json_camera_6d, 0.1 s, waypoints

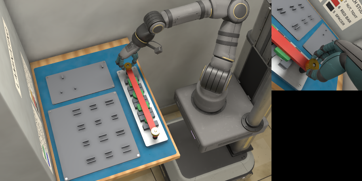R -29 -98 1381, 1 55 84, -95 27 -17, 22, tips 13 23 104, 21 58 105, 5 58 105. Base. Camera 1980, 0 -55 -83
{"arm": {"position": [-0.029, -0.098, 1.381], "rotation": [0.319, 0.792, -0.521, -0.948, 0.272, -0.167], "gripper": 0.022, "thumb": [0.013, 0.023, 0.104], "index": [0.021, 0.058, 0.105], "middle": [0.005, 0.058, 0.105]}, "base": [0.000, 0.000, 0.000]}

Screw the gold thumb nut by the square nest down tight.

{"arm": {"position": [-0.029, -0.097, 1.381], "rotation": [-0.495, 0.728, -0.475, -0.869, -0.411, 0.276], "gripper": 0.008, "thumb": [0.015, 0.038, 0.100], "index": [0.019, 0.049, 0.102], "middle": [0.005, 0.050, 0.102]}, "base": [0.001, 0.000, 0.000]}
